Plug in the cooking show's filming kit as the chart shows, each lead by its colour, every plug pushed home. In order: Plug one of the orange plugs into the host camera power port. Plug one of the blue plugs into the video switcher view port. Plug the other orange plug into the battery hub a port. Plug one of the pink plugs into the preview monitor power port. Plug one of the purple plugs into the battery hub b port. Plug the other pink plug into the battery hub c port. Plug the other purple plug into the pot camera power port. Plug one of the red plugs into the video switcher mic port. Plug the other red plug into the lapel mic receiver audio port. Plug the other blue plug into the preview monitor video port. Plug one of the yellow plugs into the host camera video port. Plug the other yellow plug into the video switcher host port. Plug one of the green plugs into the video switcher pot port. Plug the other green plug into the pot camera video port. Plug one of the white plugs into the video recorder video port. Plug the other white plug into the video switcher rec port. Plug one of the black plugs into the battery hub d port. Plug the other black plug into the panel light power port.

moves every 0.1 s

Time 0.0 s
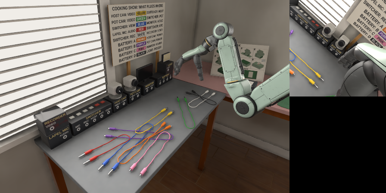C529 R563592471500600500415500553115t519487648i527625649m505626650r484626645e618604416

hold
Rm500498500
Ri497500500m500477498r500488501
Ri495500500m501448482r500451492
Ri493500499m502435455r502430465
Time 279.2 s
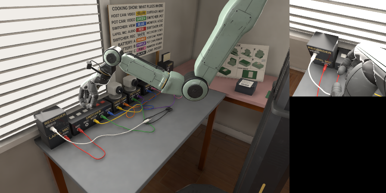C529 R443610417489587452426525562010t522536629i524577630m508553589r486548579e555580414

R518512511502472503500
R517512511501472503500
R517512511501472503500
R517511511501472503500
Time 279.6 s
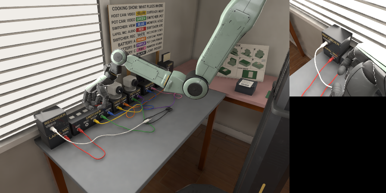C529 R452616422506588453405520525010t522536629i524577630m508553589r486548579e558581418

R516511511500472503500
R516512511499472502500
R517512511499472502500
R516511511499472503500
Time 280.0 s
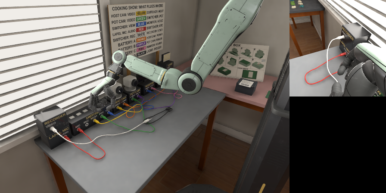C529 R460621427522588458403516483010t522536629i524577630m508553589r486548579e553578424

R516511510499471503500
R516511510499471503500
R516511510498472502500
R516512510498472502500
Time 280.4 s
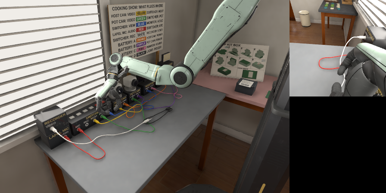C529 R468626432534589468419510442010t522536629i524577630m508553589r486548579e546574431

R517512509498472502500
R517511509497472501500
R517511509497472501500
R517511509498472501500
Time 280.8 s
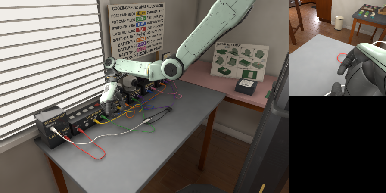C529 R476632437542589481451504413010t522536629i524577630m508553589r486548579e536567436

R517511509497472501500
R517511509497472501500
R518512509498472500500
R518512508498471500500
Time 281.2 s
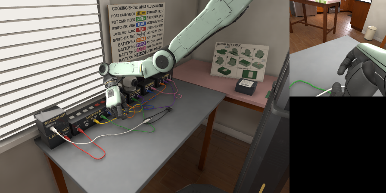C529 R484637442546589496492499400010t522536629i524577630m508553589r486548579e527560439

R518511508497471500500
R518512508498472500500
R518512509498472500500
R516511508499474499500
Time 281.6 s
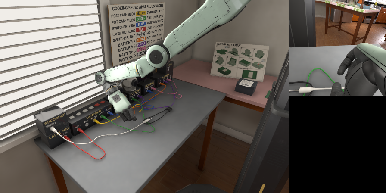C529 R492643446544589511536494407010t522536629i524577630m508553589r486548579e521555437

R513510507499478499500
R510509505500484499500
R507507504500489500500
R504504502500494500500
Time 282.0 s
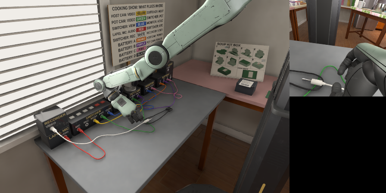C529 R497646449541589520558492419010t522536629i524577630m508553589r486548579e520555434

hold
hold
R507505503502498499500
R515511507503496499500
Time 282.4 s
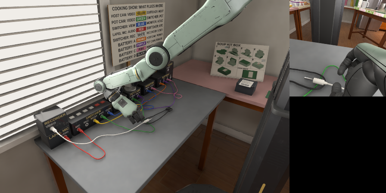C529 R498647450541588523561492421010t522536629i524577630m508553589r486548579e521556433

R521517509504494500500
R521520511505493501500
R516519508504495502500
R508515505503497503500
